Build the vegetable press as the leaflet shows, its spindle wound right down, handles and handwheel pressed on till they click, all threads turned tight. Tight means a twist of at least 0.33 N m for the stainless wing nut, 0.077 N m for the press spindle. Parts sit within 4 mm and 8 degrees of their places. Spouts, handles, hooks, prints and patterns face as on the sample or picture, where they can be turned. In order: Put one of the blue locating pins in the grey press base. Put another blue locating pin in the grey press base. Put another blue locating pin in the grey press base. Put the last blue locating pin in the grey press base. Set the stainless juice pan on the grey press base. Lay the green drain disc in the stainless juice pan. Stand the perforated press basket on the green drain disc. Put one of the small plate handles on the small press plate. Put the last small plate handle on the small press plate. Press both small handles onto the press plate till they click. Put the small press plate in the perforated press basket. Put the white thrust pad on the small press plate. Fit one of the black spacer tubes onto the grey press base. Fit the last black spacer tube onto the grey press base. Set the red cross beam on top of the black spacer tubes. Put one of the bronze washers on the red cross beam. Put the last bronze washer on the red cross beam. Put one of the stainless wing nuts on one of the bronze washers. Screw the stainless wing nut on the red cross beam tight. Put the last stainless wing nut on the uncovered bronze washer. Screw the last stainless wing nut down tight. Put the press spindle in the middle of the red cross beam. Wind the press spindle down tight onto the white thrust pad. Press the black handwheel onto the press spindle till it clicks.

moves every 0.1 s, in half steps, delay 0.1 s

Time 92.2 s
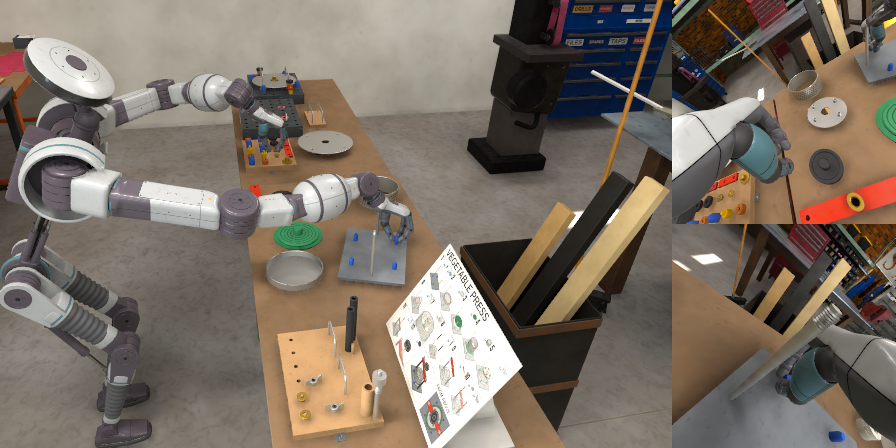C533 R560768653508599493599492512003t522546652i530567653m506570652e435710589 L445727741500600500405500470016t521460653i530424654m506423654e329697799

R503554498m500494499
R503548498
hold
hold
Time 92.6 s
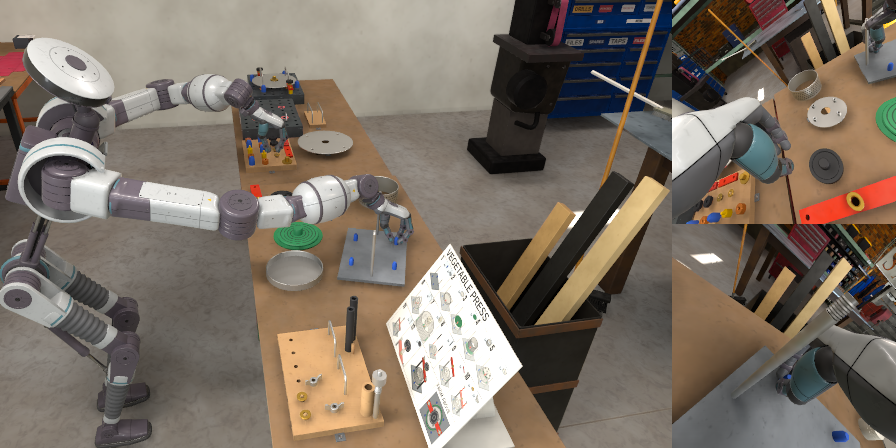C533 R560770653509599493599492512002t521546652i529566653m505571652e435711589 L445727741500600500405500470016t521460653i530424654m506423654e329697799

R502522499t501510497i500494498m501497499
R500506500t500499500i500499500m500499500
R501502502i500500499m500500499
Rt500499500i500500499
Ri500501500m500501500
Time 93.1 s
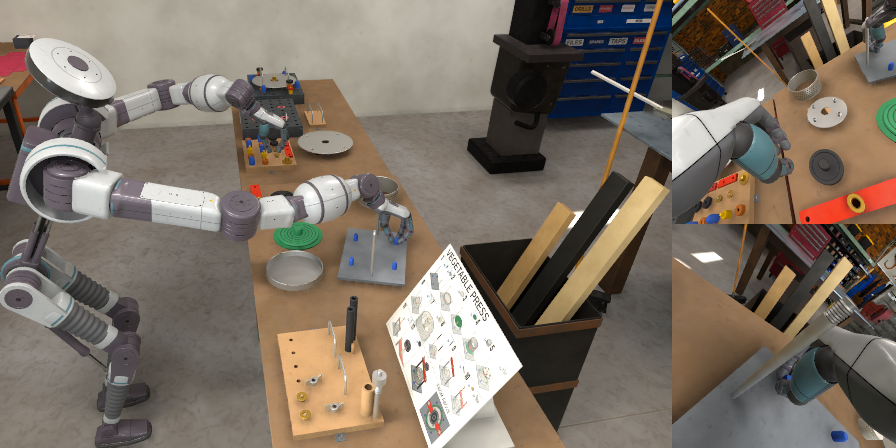C533 R561769653508599492599493512005t521544652i530567654m505571653e435711589 L446728741500600500405500470016t521460653i530424654m506423654e329697799

Rt500500499i500502500m500502500
R500502500t500495500i499506501m500505501
Rt500492500i500511500m501508501
Rt500493501i500512501m501509502
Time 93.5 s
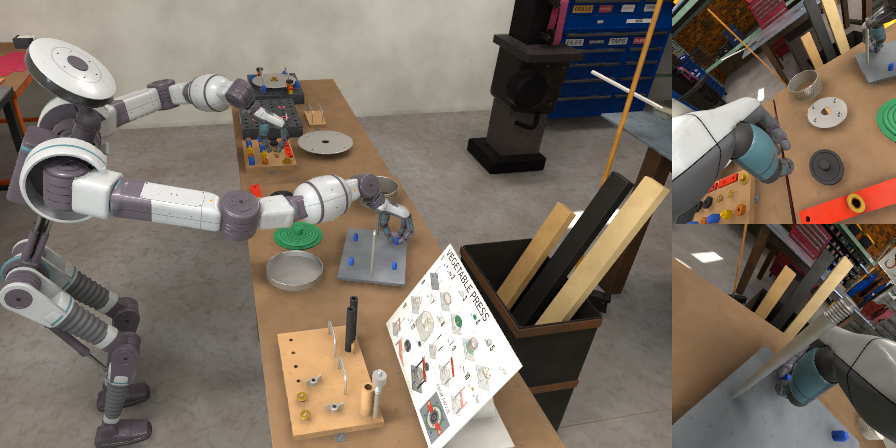C533 R560770653507599493599494512008t521543652i530570653m505574652e435711589 L446728741500600500405500470016t521460653i530424654m506423654e329697799

Rt500497501i500507501m501505502
R500494500t500499501i500501501m500500501
R500482500
R500462500
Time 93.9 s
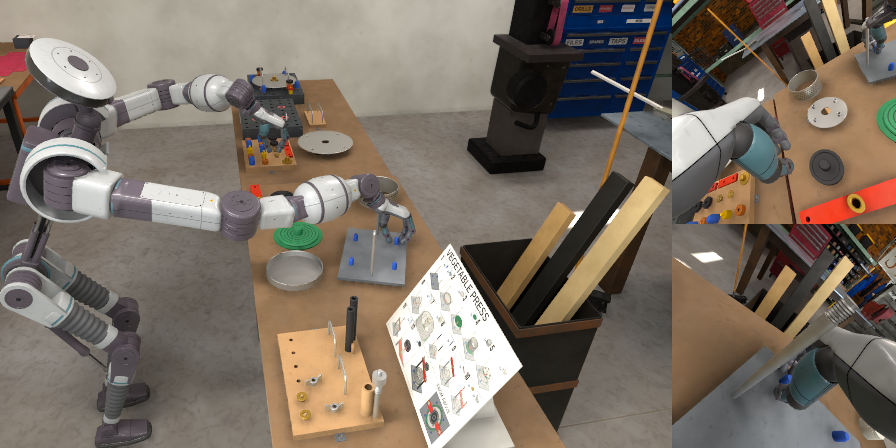C533 R560769653507599493599494512024t521537653i529581655m506581655e435711589 L446728741500600500405500470016t521460653i530424654m506423654e329697799

R500444500m500499500e505470489
R500432500e507462490
R500430497
R500442500
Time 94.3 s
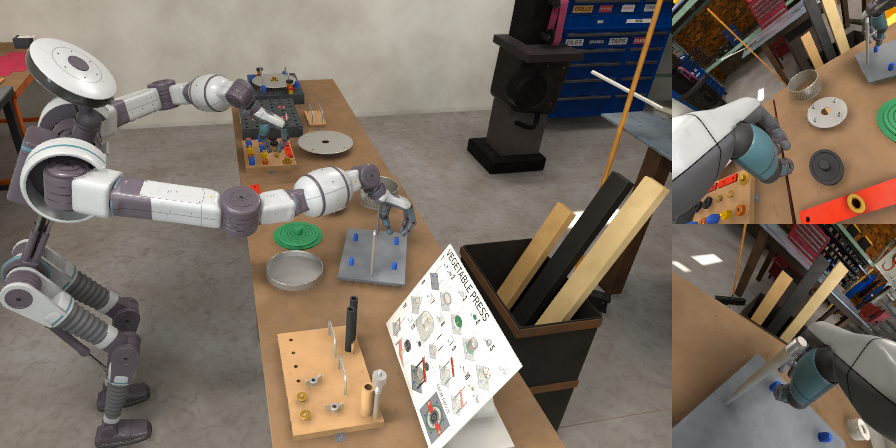C533 R561759653508599493599493512023t521537653i529579655m506579655e436705587 L446728741500600500405500470016t521460653i530424654m506423654e329697799

R500456500
R500478500
R500492500
hold
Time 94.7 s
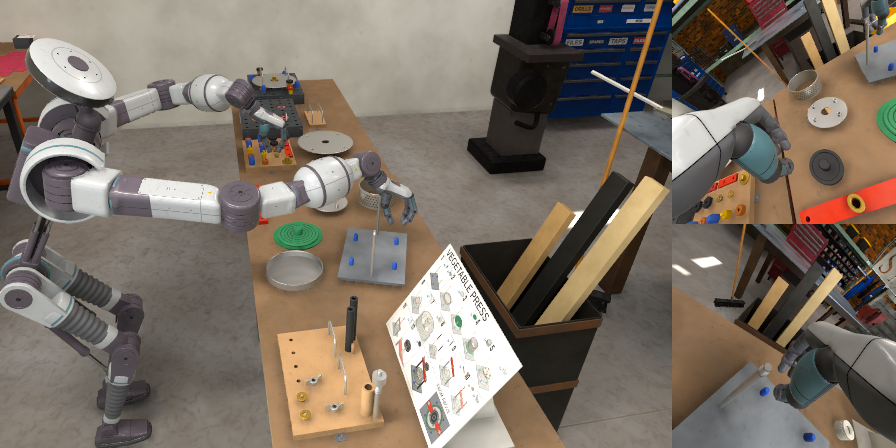C533 R560749653507599493599494512022t521537653i529579655m506579655e437701586 L446728741500600500405500470016t521460653i530424654m506423654e329697799

hold
B501499500
B504495500
R502500499 B509490500
B514485500
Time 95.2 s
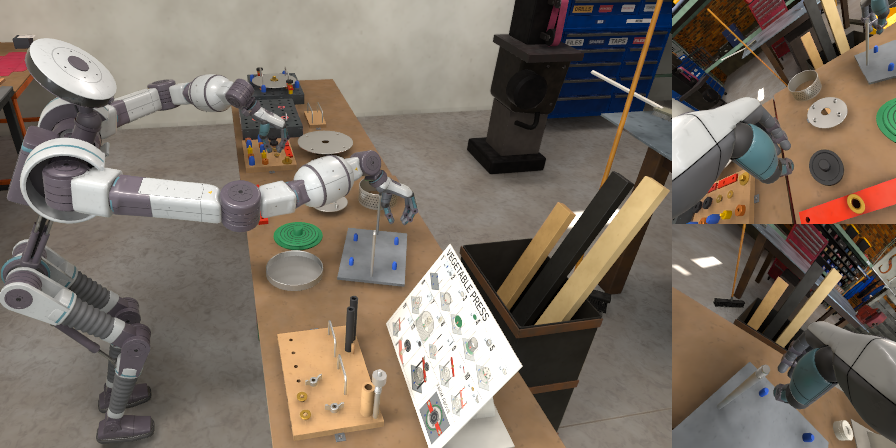C533 R561749653507599492599493512022t521537653i529579655m506579655e438701585 L447728741500600499405500470016t521460653i530424654m506423654e329697799

B518480500
B522475499
B525471499
B528468500
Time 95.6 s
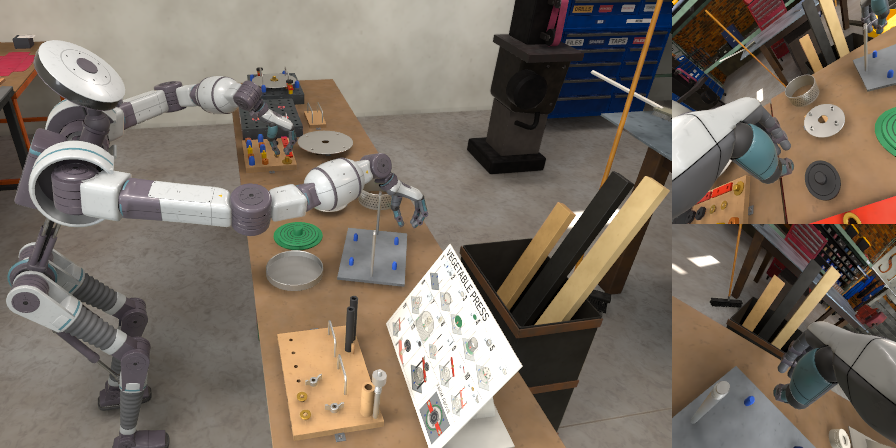C533 R570749647507599492599494512022t521537653i529579655m506579655e447701580 L456728735500600499405500470016t521460653i530424654m506423654e339697794

B530465500
B532463500
B533462500
B534462500
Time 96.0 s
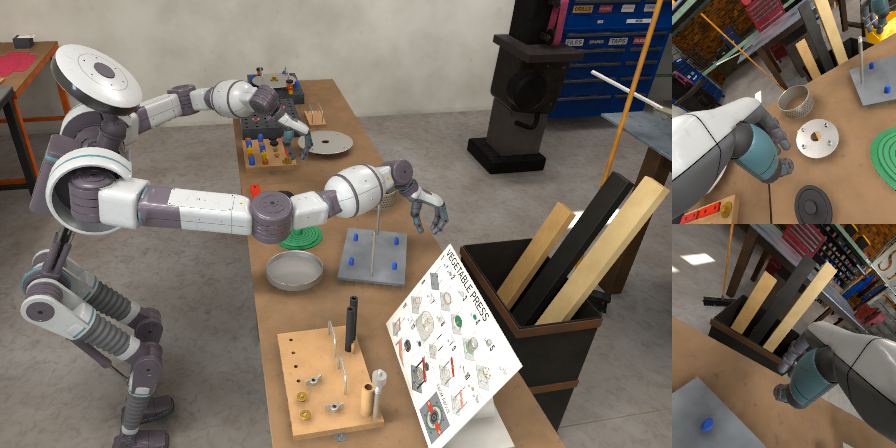C533 R586749637507599493599494512022t521537653i529579655m506579655e463701570 L472728725500600499405500470016t521460653i530424654m506423654e355697784

B534462499
B532463499
B530465500
B528468500
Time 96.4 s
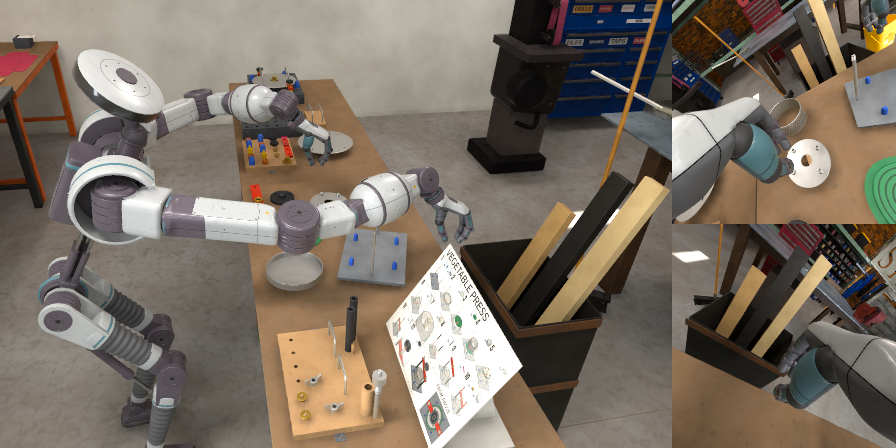C533 R605749625507599493599494512022t521537653i529579655m506579655e481701559 L491728713500600500405500470016t521460653i530424654m506423654e374697772

B526471500
B522475499
B518480500
B514485500
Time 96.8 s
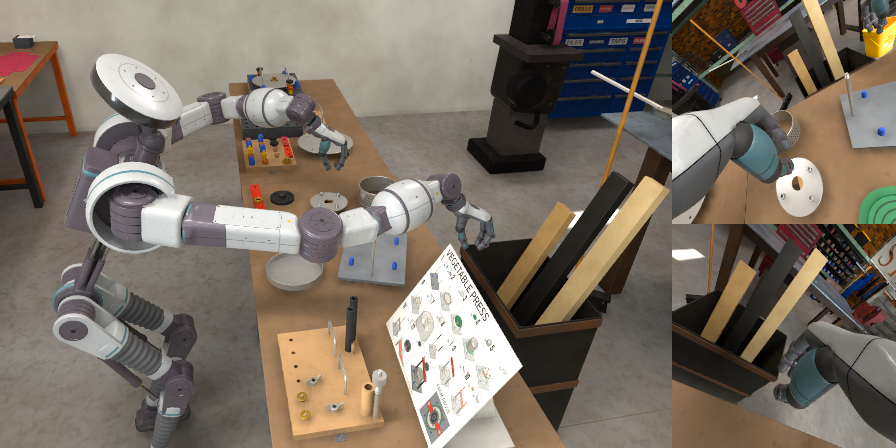C533 R619749617507599493599494512022t521537653i529579655m506579655e495701550 L505728705500600500404500470016t521460653i530424654m506423654e388697764

B509490500
B504495500
hold
hold
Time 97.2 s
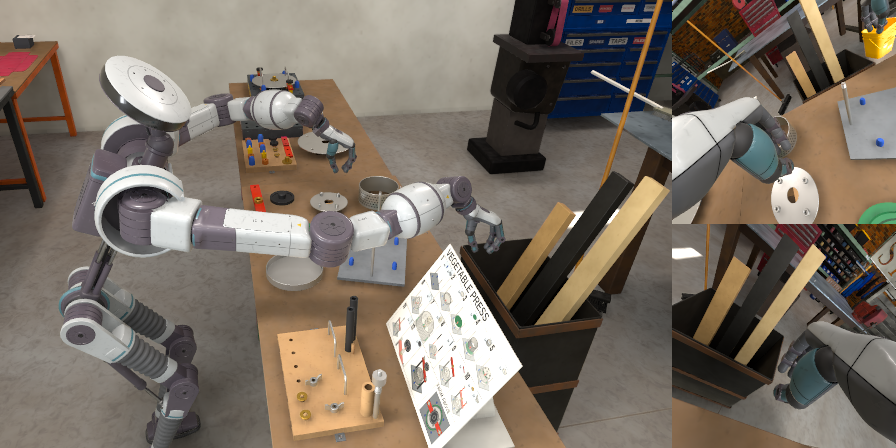C533 R625749613507599493599494512022t521537653i529579655m506579655e501701547 L511728701500600500404500470016t521460653i530424654m506423654e393697761

hold
hold
hold
hold
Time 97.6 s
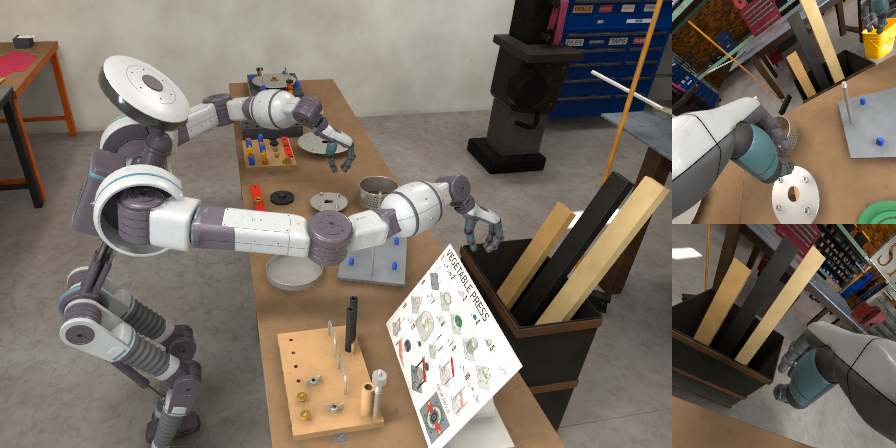C533 R624749614507599493599494512022t521537653i529579655m506579655e501701547 L510728702500600500405500470016t521460653i530424654m506423654e393697761

hold
hold
R487490495500496500500t500502500i500497500m500497500 L492496489500508500500
R470482489500488500500t500503499i500497499m500499499 L483496476500516500500
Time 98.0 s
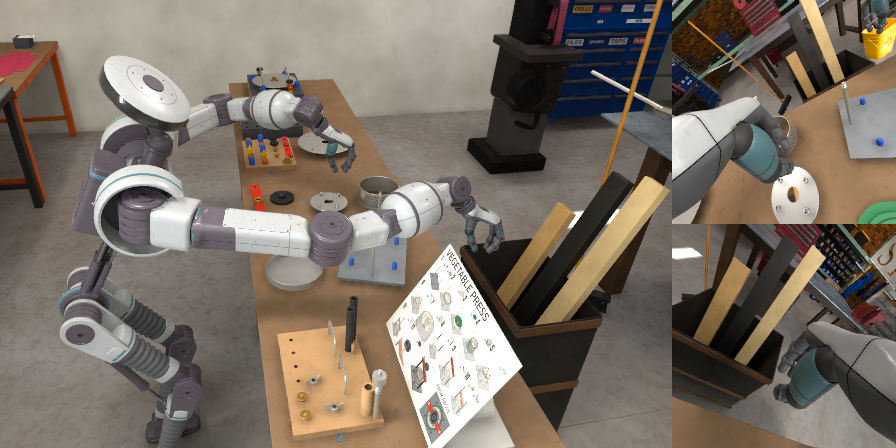C533 R624749613507599493599494512022t521537653i529579655m506579655e501701547 L510728702500600500404500470016t521460653i530424654m506423654e393697761

R445478478501478502500t501510498i500493498m500497499 L470504458500526500500
R421482468502470503500t500502500i500499500m500499500 L462514443500532500500
R405488462502466503500t500504499i500497500m500498500e471516366 L456524438500536500500
R399492461502462503500t501509497i500494498m500496499e465514371 L456528438498538501500
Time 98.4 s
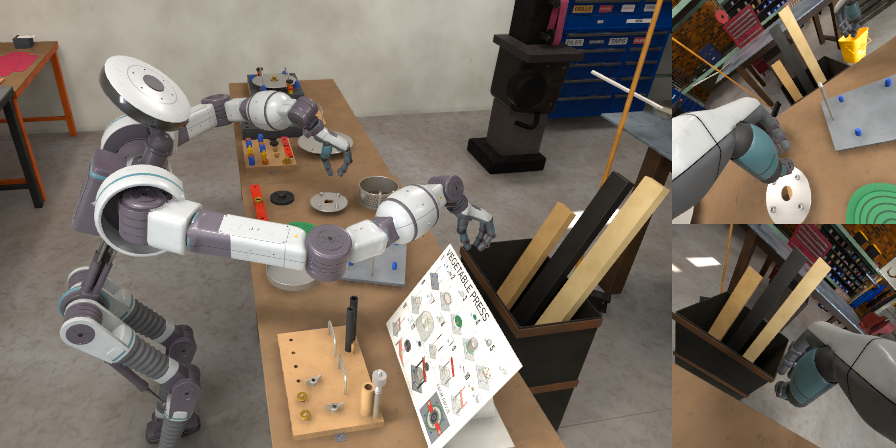C533 R614745610508599493597494525012t522543652i529574654m506577654e499703529 L505729694500600500401500487016t521460653i530424654m506423654e391698761

R397494462502460503500t500497501i500501501m500500501e462508380 L457532440498538501500
R397500462503460505500i500504501m500501501e459506390 L458532441498538501500
R399502464502462506500m500502501 L457536440498538501500
R399502464502462506500 L457534440498538501500
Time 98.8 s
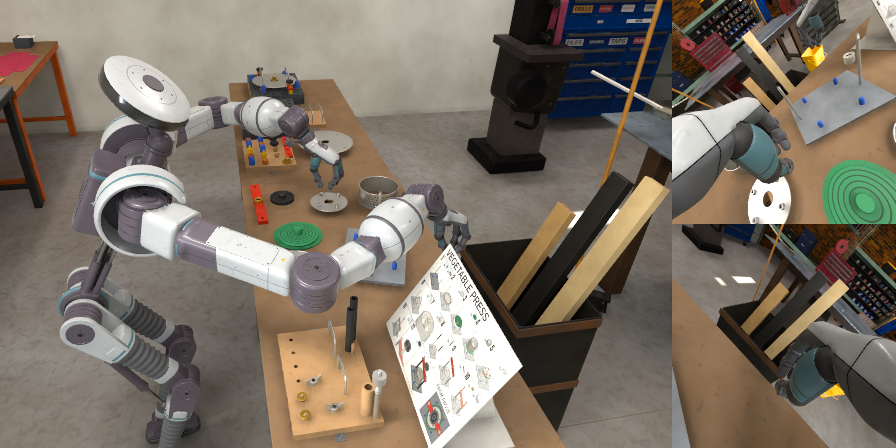C533 R593744601509600497586494551012t522543652i529574654m506576655e491705503 L496735681500600500401500514016t521460653i530424654m506423654e387701762

R397500465502460506500 L457534440498538501500e494508502
R397500465502460506500 L457536440500538500500
R396500468502462506500e451498427 L457536440500538500500
R398502470502462506500e453492433 L459538438498538501500
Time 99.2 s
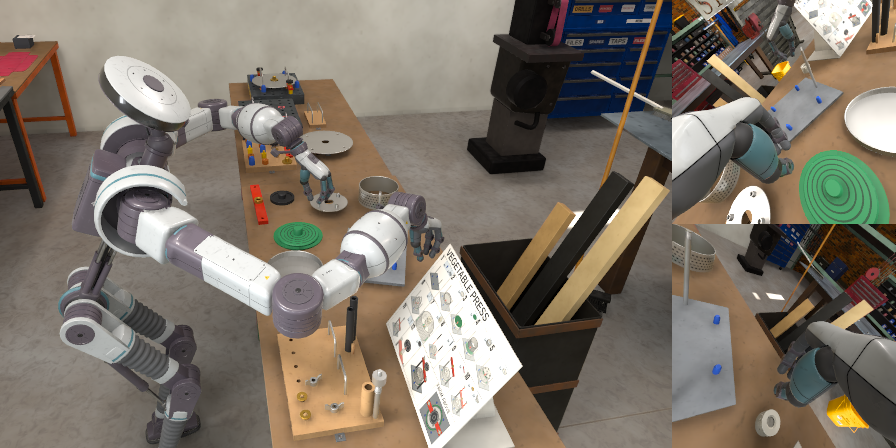C533 R572744594508600499569495572017t522540653i529576655m506576655e482707485 L487742668500600500409500541016t521460653i530424654m506423654e386703762

R397500472499460506500e454492439 L459536438498538501500
R397502475499460506500e456494445 L457540440498538501500
R397500480501462504500e457494450 L458536441498538501500
R396502481502462506500e459494456 L457538440498538501500
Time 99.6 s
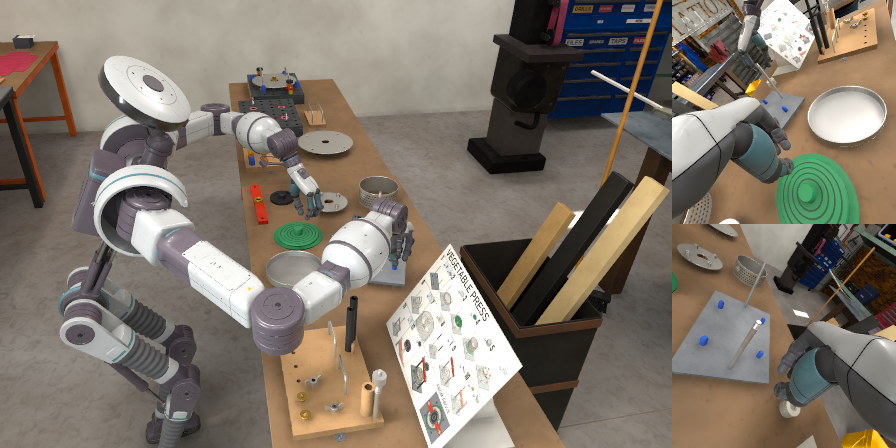C533 R550744588507600500547496588017t522540653i529576655m506576655e472705471 L479750655500600500424500565016t521460653i530424654m506423654e388707761

R394502485499460506500e462494461 L457542440500538500500
R396500488499460506500e467494467 L459542438500538500500
R396502495499460506500e472498474 L460546440500538503500
R395500501499462506500e477494477 L461546445500534503500
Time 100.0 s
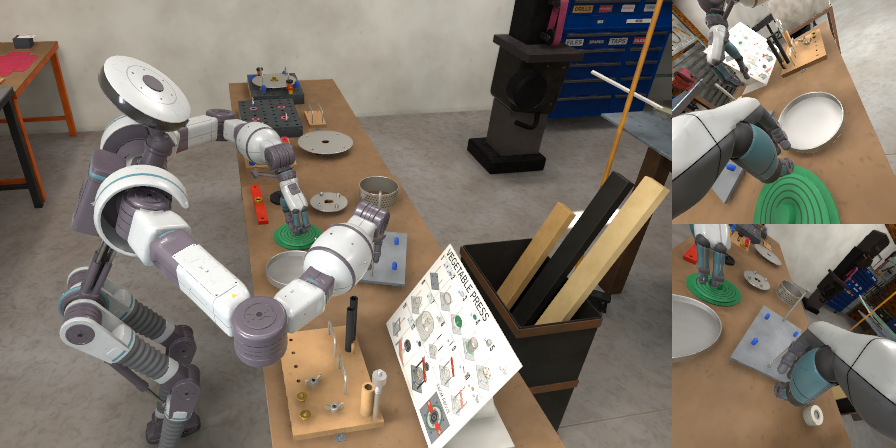C533 R528744584505600501521498598017t522540653i529576655m506576655e464704462 L470758642500600500445500583016t521460653i530424654m506423654e393712758

R391502509499462506500 L472540461500526500500
R391502516499462506500 L483532476500516500500
R391508523498460504500 L492516489
R395518525498462504500 L497508495498502501500
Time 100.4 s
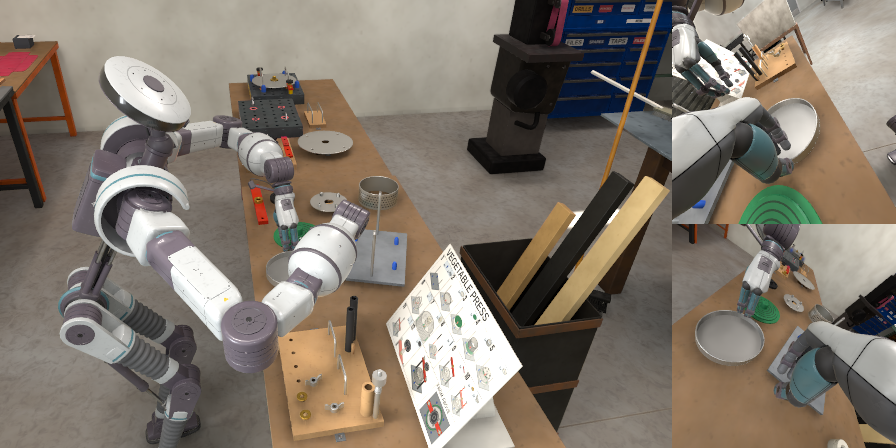C533 R506745585503600502494499600017t522540653i529576655m506576655e460703458 L464767633500600500462500592016t521460653i530424654m506423654e398718755

R401538523498464504500
R412558521498468504500e505516507
R433576516500476503500
R456582511500486503500
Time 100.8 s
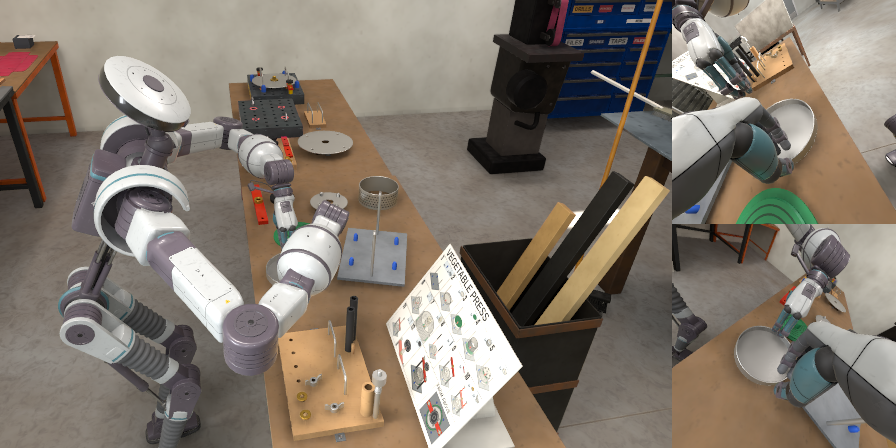C533 R486752589501600500469500595017t522540653i529576655m506576655e460706459 L463768632499600500463500593016t521460653i530424654m506423654e399718754

R477570506500492503500
R492548503
R498524501
hold
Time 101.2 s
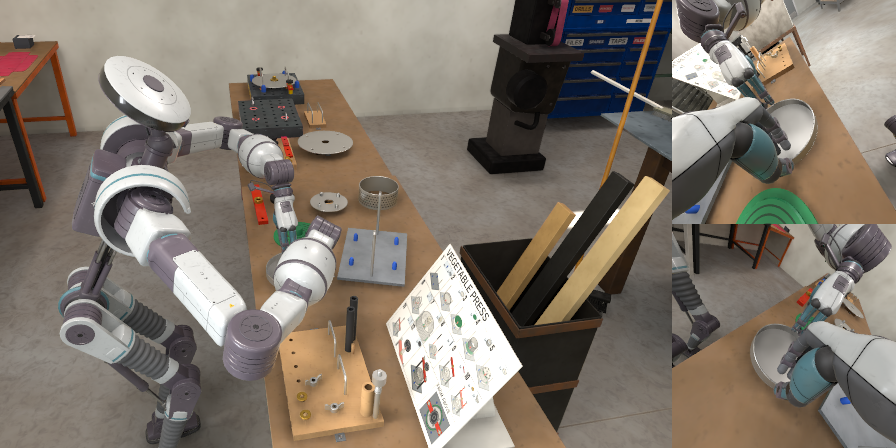C533 R480766590500600500462500593017t522540653i529576655m506576655e460711461 L463768632499600500463500593016t521460653i530424654m506423654e398718754

R500500500
hold
hold
R503514500 L502516503
R504530499 L502530506502502499500
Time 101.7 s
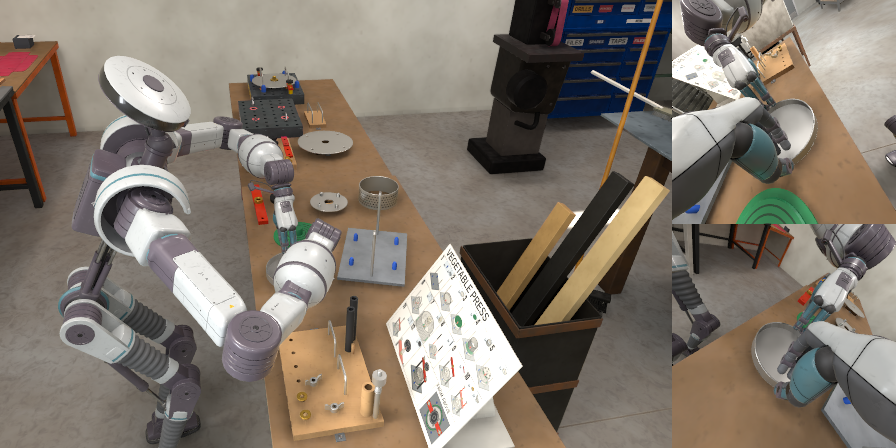C533 R480767590500600500462500593017t522540653i529576655m506576655e460712461 L463768632499600499463500593016t521460653i530424654m506423654e398718754

R503536500 L501536504
R501528502 L500530500
R498516501 L499518498
hold
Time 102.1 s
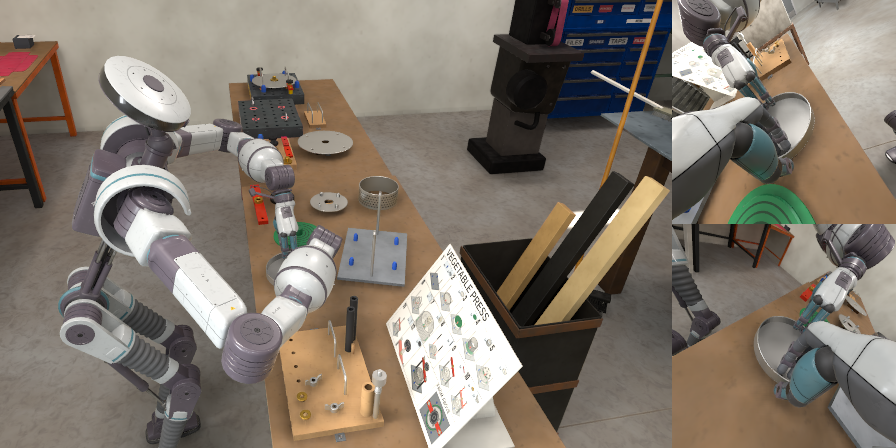C533 R480773590500600500462500593017t522540653i529576655m506576655e460714461 L464774633500600500463500593016t521460653i530424654m506423654e397721754

hold
R500500500t500503500i500498500m500498500 Lt500499500i500501500m500501500
Rt500506500i500495500m500495500 Lt500496500i500504500m500504500
Rm500495500
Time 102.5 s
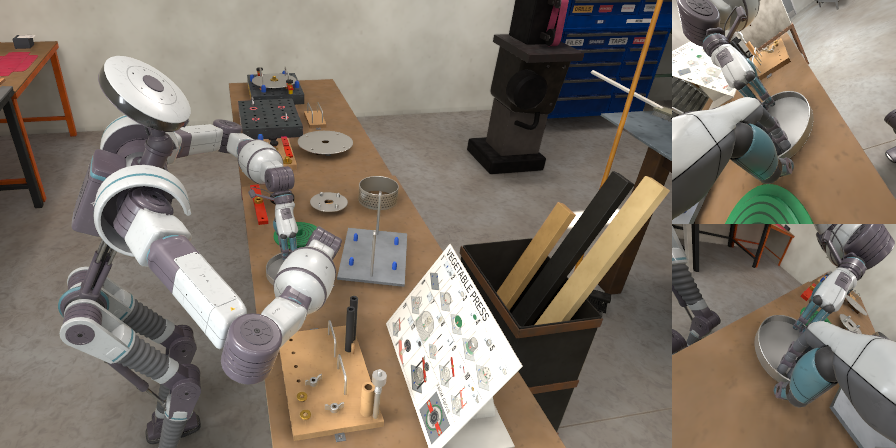C533 R480774590500600500462500593016t522540653i529576655m506576655e459715461 L463775633500600500463500593016t521460653i530424654m506424654e397722754

Rt500505500i500495500m500495500 Lt500496500i500504500m500505500
Rt500505500i500494500m500494500 Lt500496500i500504500m500505500
Rt499505500m500495500 Li500504500m500505500
Rt499505500i500494500m500499500 Lt500496500i500505500m500505500
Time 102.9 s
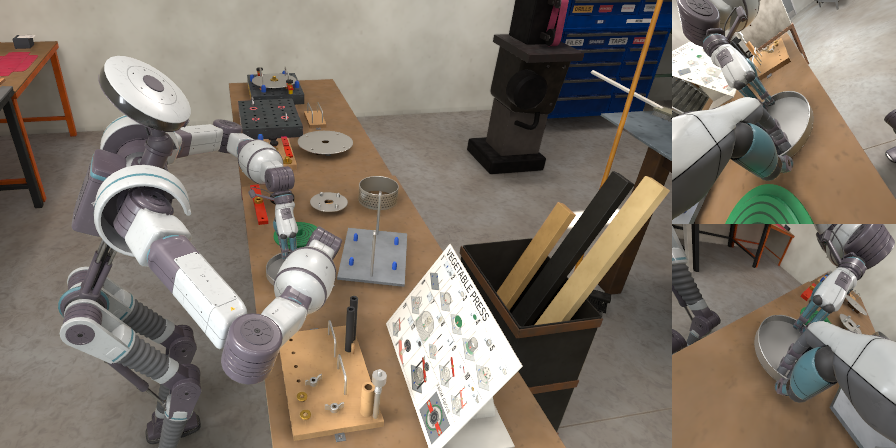C533 R480774590500600500462500593003t522546653i529570655m506570655e459715461 L463775633500600500463500593006t522455653i530429655m506429654e397722754

Rt500507497i500495498m500497498 Lt500496500i500505500m500505500
Rt502520492i500486494m501492496 Lt500498500i501500500m500499500
Rt504533484i499478489m501487493 Lt501488495i500508496m500504497
Rt505535482i499476488m501487493 Lt503474489i499517492m500509495
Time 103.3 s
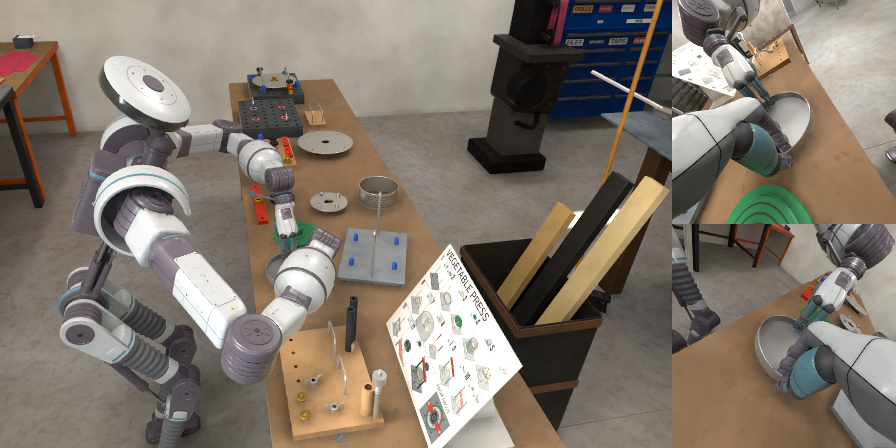C533 R480774590500600500462500593000t522549653i530567655m506568655e459715461 L463775632500600500464500593001t522453654i530432655m506432655e397722754

Rt504536482i497476488m501486493 Lt504465482i498524488m501513493
Rm501487494 Lt504466484
Rt504535483
hold
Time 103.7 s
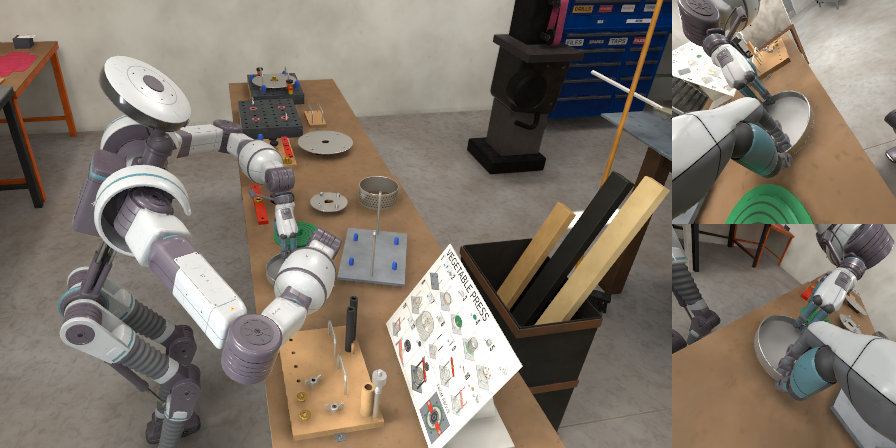C533 R480774591500600500462500593000t522550653i532566654m506567654e459715461 L464775633500600500463500593000t522451652i532433654m506433654e397722754

R500498500500500500500 Li496523489m500512494
hold
hold
hold
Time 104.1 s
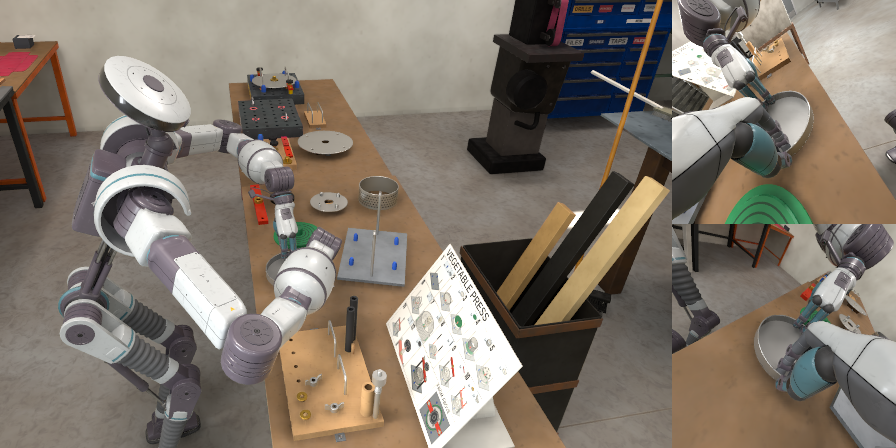C533 R480774591500600501463499593000t523550653i532566654m506567654e459715461 L463775633500600500463500593000t522451652i529434654m506433654e397722754

L501498502
R500498500500500500500
L501498502
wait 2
R500484500 L500484500
R500468500 L501468502
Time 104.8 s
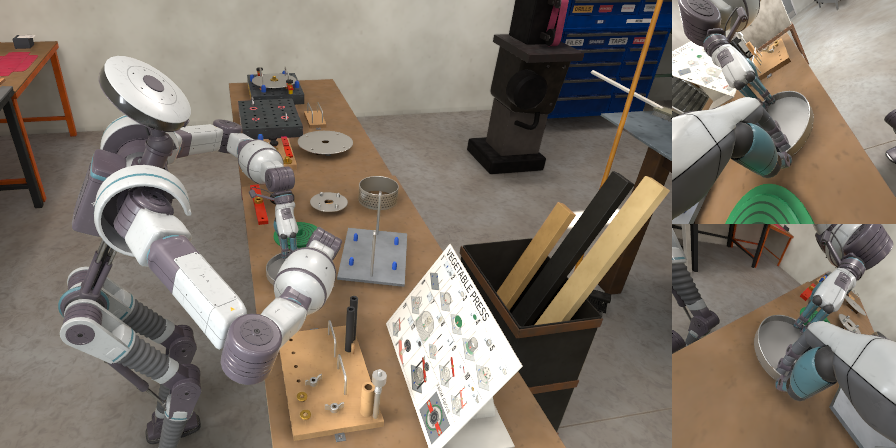C533 R480774591500600501463499593000t523550653i532566654m506567654e459715461 L464775633500600500464500593000t521450652i529433654m506433654e397722754

R509444506500498500500 L506446505500498500500
R519432516500496500500e526482519 L512434514500494500500
R544432535500490500500e550492546 L528432529500490500500
R564444553500486500500e567502567 L544444545500486500500
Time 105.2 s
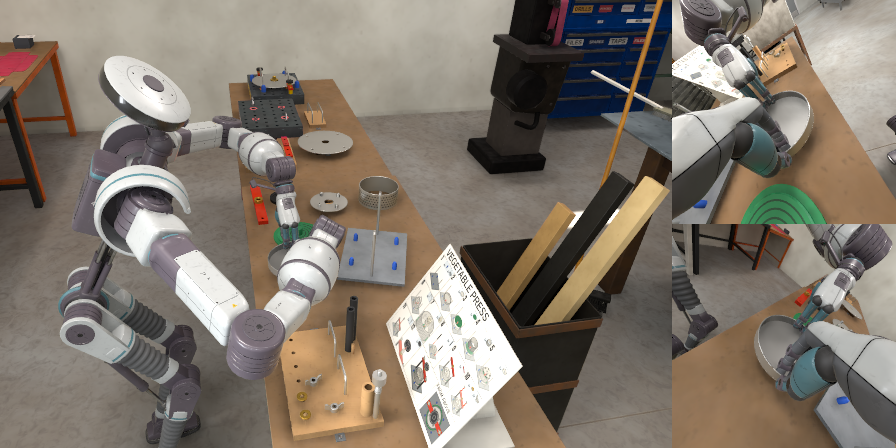C533 R483763593500600501461499592000t523550653i532566654m506567655e461712462 L466764635500600500461500592000t521451652i529434654m506432654e398718755

R580462564498484501500e576512586 L555462554501484502500
R585474568498482501500t505536483i497476488e574514594 L559476556500482500500
R585484568499482498500e568510596 L560484553502482499500
R583490566499482498500e564508597 L559490552502482499500
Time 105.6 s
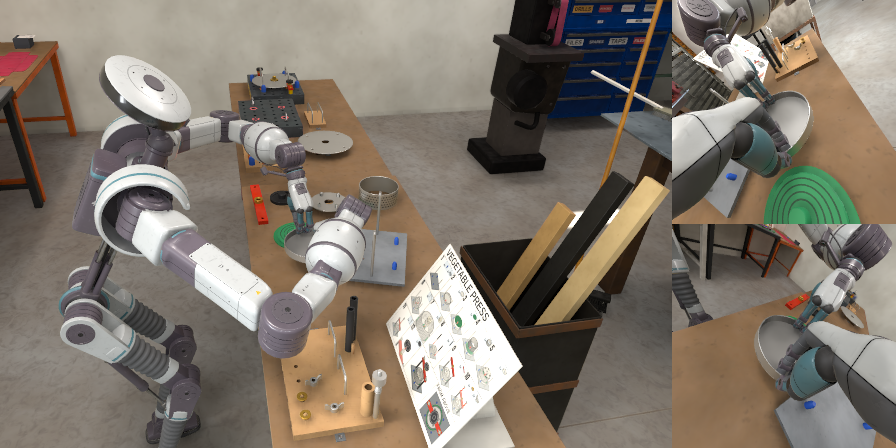C533 R500756606499600501450499586000t522550653i530566654m506567655e476714479 L477757646499600500451500587000t521450652i529434654m506432654e396712757

R586490562500482497500e557504597 L560488546502480499500
R587490556500482497500e551500596 L561492540500480500500
R589490550499482498500e544496594 L566492531502482499500
R592492540499482498500e540490592 L568494523502482499500
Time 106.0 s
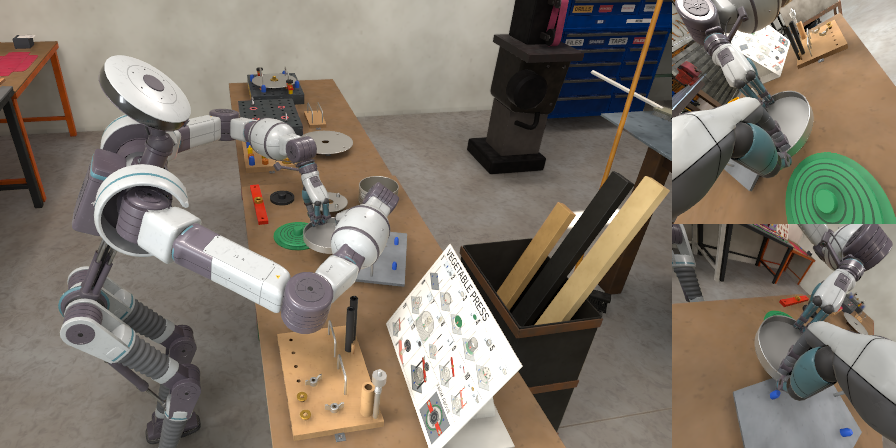C533 R518755619499600501439499579000t522550653i528567654m506567655e487716500 L490756655499600500439500579000t521450652i529433654m506433654e396711757

R596492528500482497500e536484585 L572492508500482497500
R598490514500484497500e531480581 L576490493500482497500
R600494495498484497500e526476575 L579492476502482499500
R599494481498484497500e521476571 L581494462502484499500
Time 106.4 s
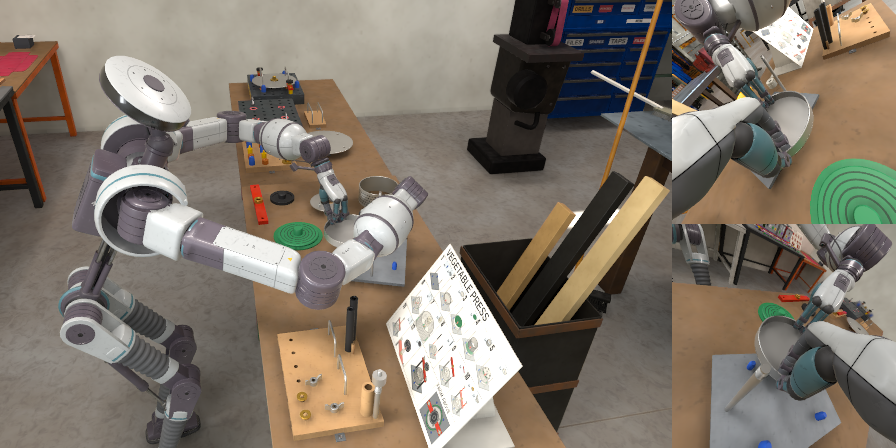C533 R538754625499600501429498570000t522550653i528567654m506567655e495714519 L506755657499600500429500571000t521451652i529434654m506433654e404711754

R593504476499486498500e519478568 L575506457502484499500
R581512477499488498500e513480564 L565512461502486499500
R551520486498492497500e508490546 L542520473
R523520494e502500520 L518522487500496497500
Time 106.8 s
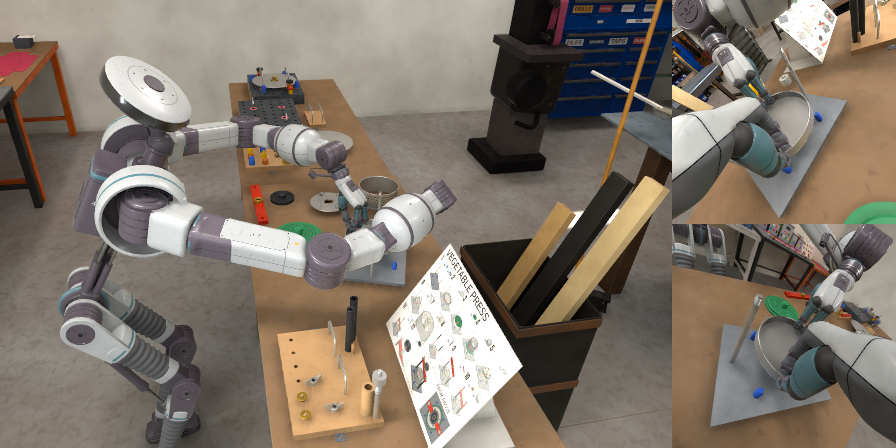C533 R557756621498600501422498563000t522550653i528566654m506567655e499709534 L521757649498600500422499563000t521451652i529434654m506433654e418712745

R503514498e501504504 L501516494
R499502498e499502498 L496504498
R499494498e500498497
R499496498499500498500e500498497
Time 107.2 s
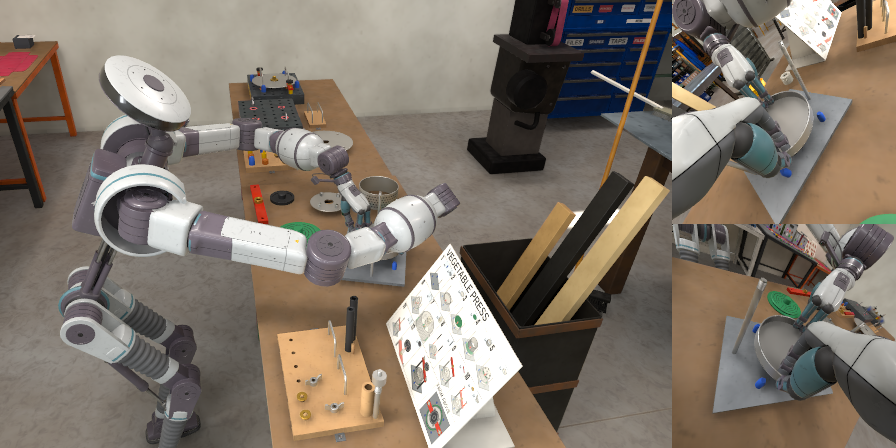C533 R559759621500600500422500562000t522550653i528567654m506567655e499710537 L523761648500600500422500562000t521451652i529434654m506433654e420714743

Re500498497
hold
R497498500 L497496500
R494504499502500499500 L494504499
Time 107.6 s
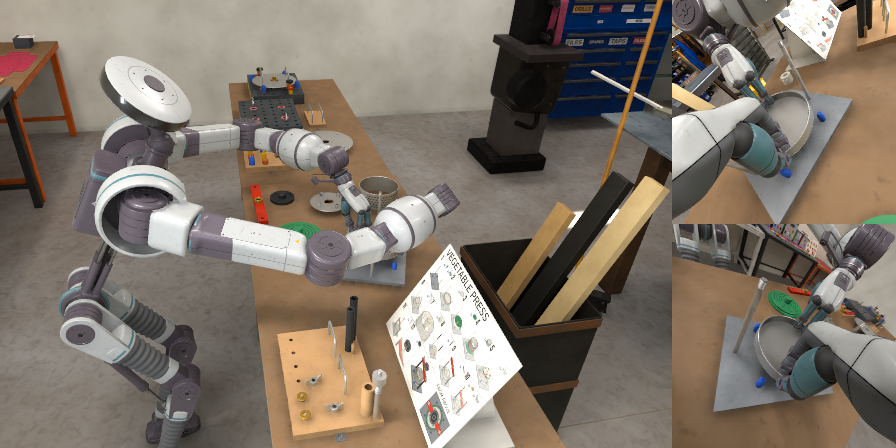C533 R559759621500600500421500562000t522550653i528567654m506567655e499710537 L523761648500600500422500562000t521451652i529434654m506433654e420714743

R494510499 L494510499
R496510498 L496508498
R499504498 L497502500
R498504501 L497506500
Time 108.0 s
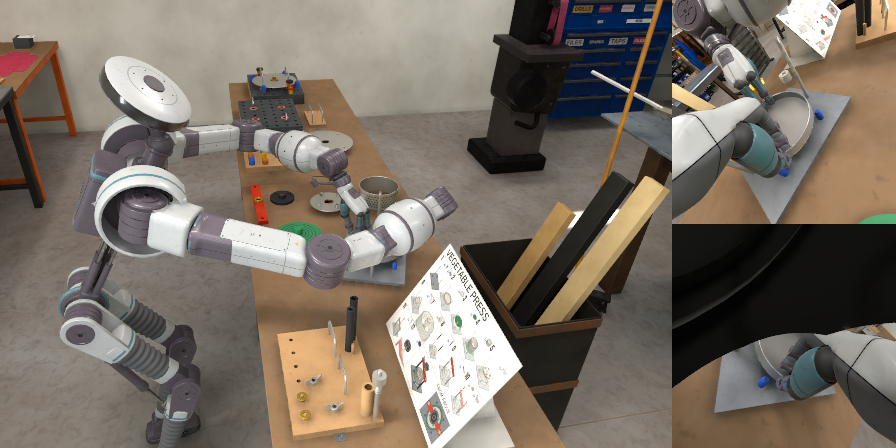C533 R558762620500600501421500562000t522550653i528567654m506567655e498711536 L522763648500600500422500562000t521451652i529434654m506433654e419716743

R498510501 L497512500e498498501
R498520501 L497520500
R499526498 L500524500
R499526498 L499526498
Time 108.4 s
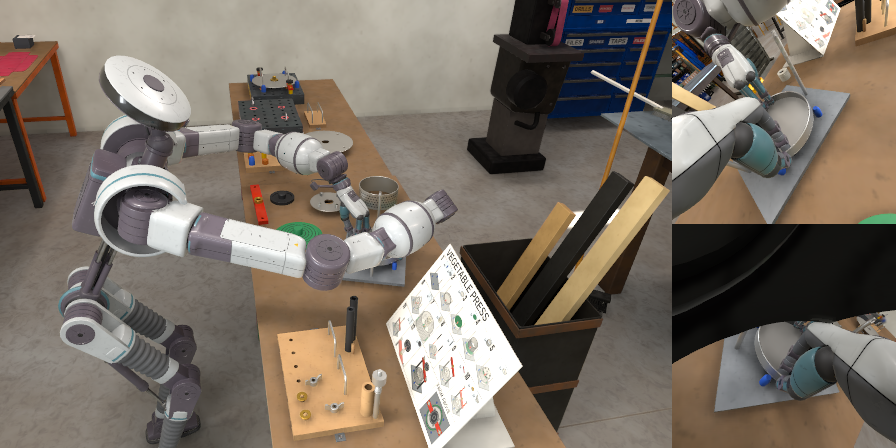C533 R558766621500600501421500562000t522550653i528566654m506567655e498713536 L522767648500600500422500562000t521451652i529434654m506433654e419716743

R499518498 L499518498502500499500
L497506500
R497498500
hold
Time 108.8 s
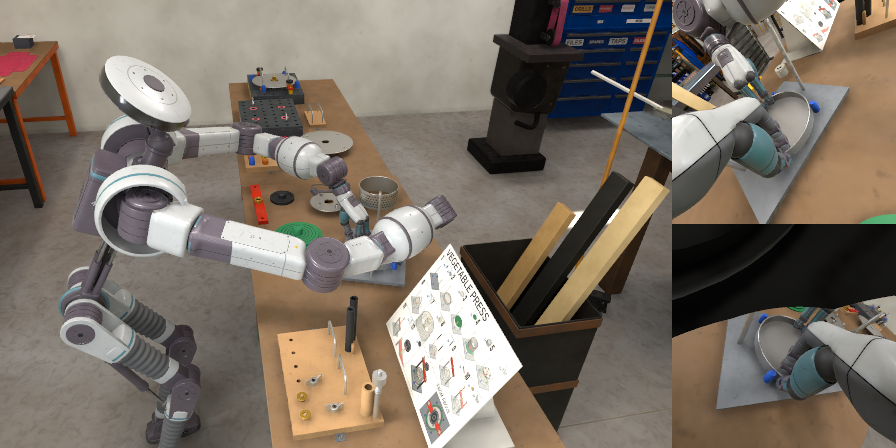C533 R558769620500600501421500562000t522550653i528566654m506567655e498715537 L522771648500600501422500562000t521451652i529434654m506433654e419718742

hold
R500500500t505527488i500482492m500490495 L500500500t503475489i500518492m501510495
R500498500t502509497i500494498m500496499 L500498500t501491497i500506498m500503499
Rt500499500i501500500m501500500 Lt500501500i499500500m500499500
Ri501501500m501501500 Li499499500
Ri500501500 Lm500499500
Rt500500499m500501500 Lt500500499i500499500m500499500
Rt500498500i500503500m500503500 Lt500502500i500497500m500497500
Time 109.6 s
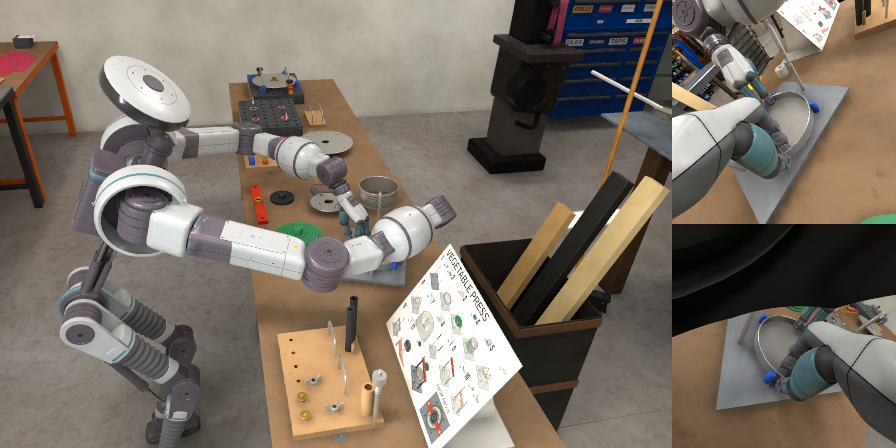C533 R558769620501600501421500562002t521547653i528569655m507569655e498715537 L522770648500600501422500562002t521453653i529431655m506431655e419718742

Rt500493499i500507499m500507499 Lt500506500i500494500m500494500
Rt500493500i501507499m499506499 Lt500506501i501494500
Rt500495500i501504500
R500496500m499501500 L501496502
R500482500i501500501 L501482502
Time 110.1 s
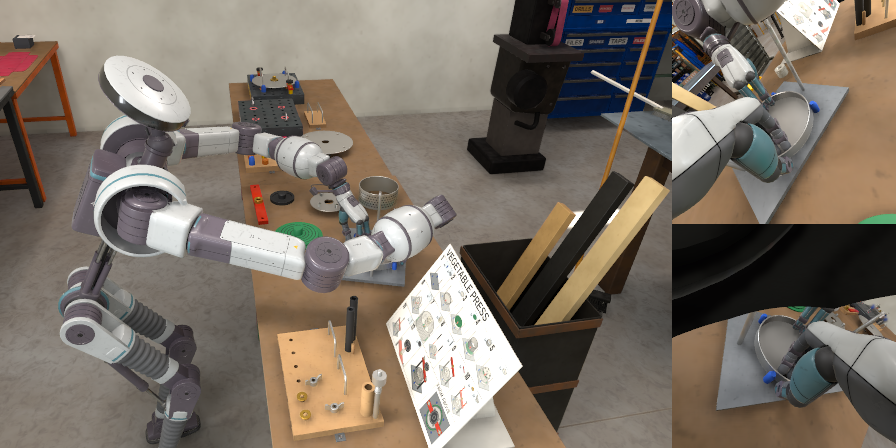C533 R558769620501600501421500562015t521541653i529575654m506576654e498715537 L522770648500600501422500562014t521459653i530425655m506425655e419718742

R500462500t500497500i501503500m500503500e504478495 L500464500t500501500i500499500m500498500
R499442498t500494500i501506500m500506500e506468491 L497452500t500505500i500495500m500495500
R500430490500502500500t500491500i500510500m500509500e504466485 L491450501500502500500t500508500i500492500m500492500
R501428467500506500500t500489500i500511500m500511500e502468464 L471462511500504500500t500511500i500489500m500490500
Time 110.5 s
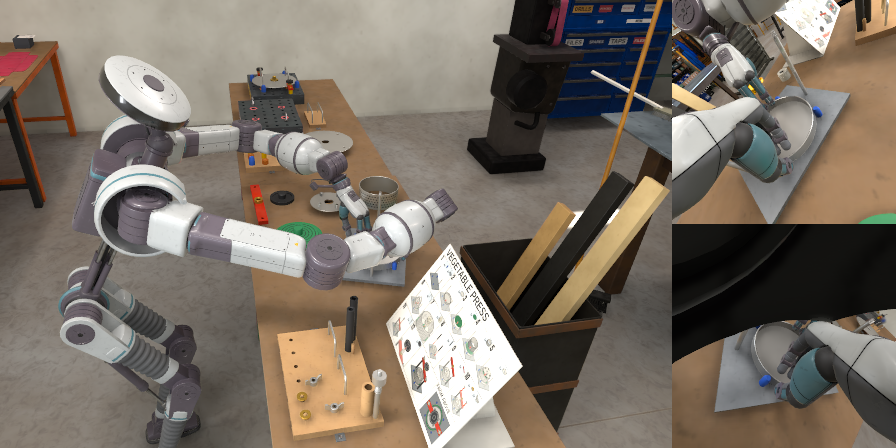C533 R558762620501600501421500562020t521538653i530578654m505578654e498711536 L522764648500600501422500562017t521461653i530423655m506423655e419715743

R503430442500510500500t500488500i500511500m500511500 L448472520500508500500t500511500i500489500m500489500
R502450413500516500500t500488500i500511500m500511500 L422486528498512501500m500493500
R498468396501520502500t500488500i500511500m500511500 L408492533498514501500e427488549
R484484391501522502500t500488500i500511500m500511500 L401502536500514503500
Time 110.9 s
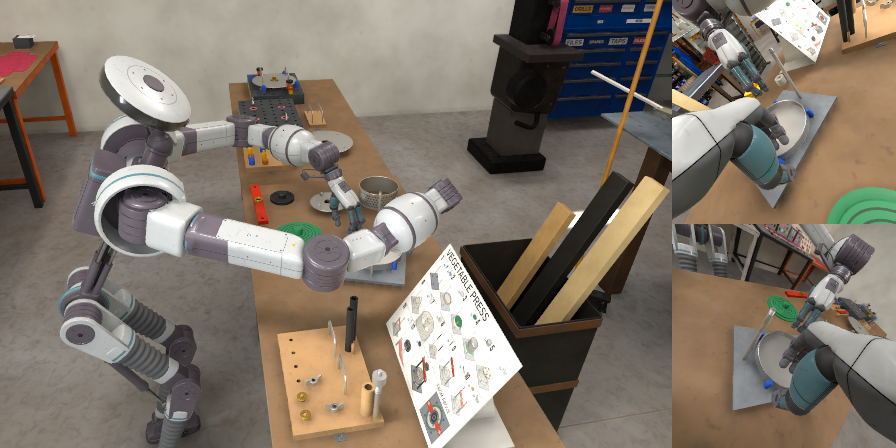C533 R559749609501600500426501567047t521525653i530591655m505592654e498706524 L512758652501600501425500566042t521473653i530411655m506411655e412713749

R468488395500524500500t500488500i500511500m500511500 L399506537500516503500
R447490405500526500500t500488500i500512500m500511500e446502372 L399510537500516503500
R430488415500526503500t501488500i500512500m500512500e436496371 L402512538500516503500
R415488425500524503500t501489500i500511500m500512500e428498377 L407516534500514503500
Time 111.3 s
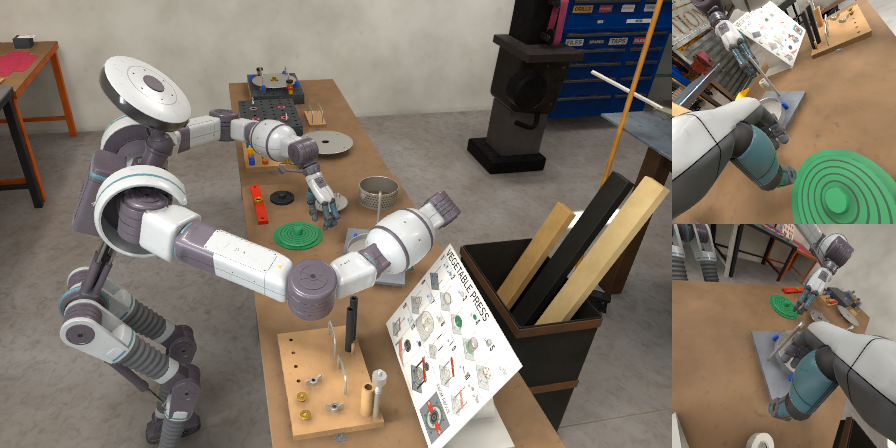C533 R553746587502600500439501579075t521510653i530605655m505605654e489707498 L491759659500600500433500574044t521474653i530410655m506410655e393711758

R409490434501524502500t500489500i500511500m501512500e421496382 L417522532500512503500
R407492438501524502500t500491500i500508500e420486390 L445524522500508503500
R407496441501524502500 L469524512500506503500
R410502446501522502500m500502500 L488516504
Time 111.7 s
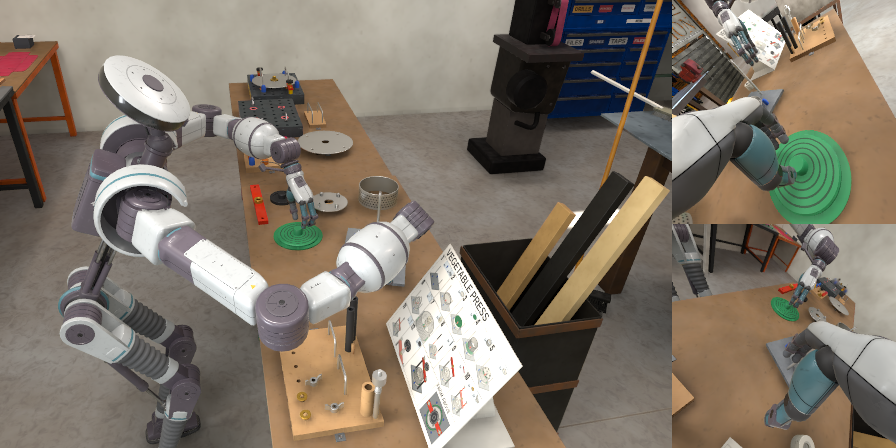C533 R534743572502600500454501589103t521497653i530619655m506620654e473705473 L474763665500600500439500579044t521474653i530410655m506410655e377709764

R420508453502520503500 L496508501
R442516467502514503500 L500502500
R466520480500508503500 L501502502500500500500
R487514492
